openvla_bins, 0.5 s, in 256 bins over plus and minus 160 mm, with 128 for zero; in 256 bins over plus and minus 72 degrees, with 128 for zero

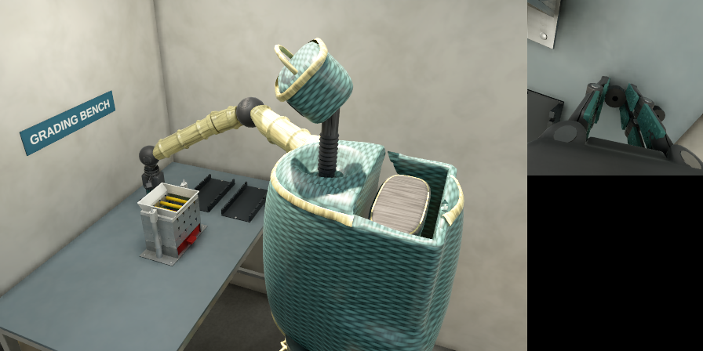R -474 118 1907, 1 87 49, -96 -13 24, 29. Base. Camera 1084, -1 -87 -50

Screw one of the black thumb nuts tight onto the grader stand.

122 94 49 128 83 102 53 128 128 128
